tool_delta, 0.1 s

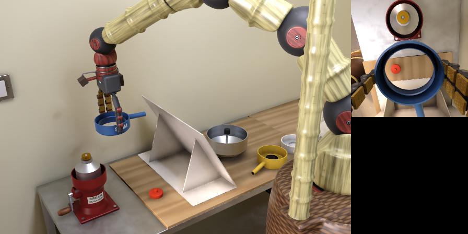R -226 579 1196, 1 100 0, -48 0 88, 114. Camera 1656, -1 43 90, 100 3 0

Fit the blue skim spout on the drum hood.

R560495527500501508494
